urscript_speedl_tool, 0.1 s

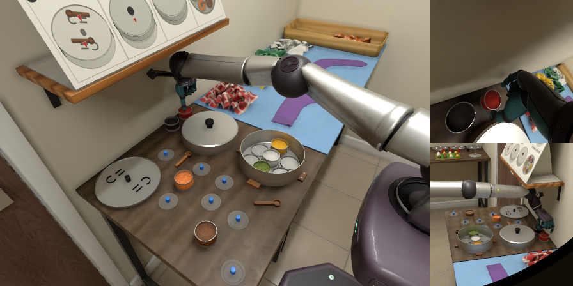R -137 550 851, 0 100 0, -10 0 100, 44, tips 15 6 124, 15 87 125, 6 43 74, -10 41 66, -21 39 60. Base. Camera 1465, -2 67 74, 100 3 0

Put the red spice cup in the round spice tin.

speedl(in_tool([0.001, 0.006, 0.094, 0.00, 0.00, 0.00]), a=5)
rq_move(138)
set_thumb([0.000, 0.000, 0.000])
set_index([0.000, 0.000, 0.000])
set_middle([0.000, 0.000, 0.000])
set_ring([0.000, 0.000, 0.000])
set_little([0.000, 0.000, 0.000])
set_base([0.000, 0.000, 0.00])
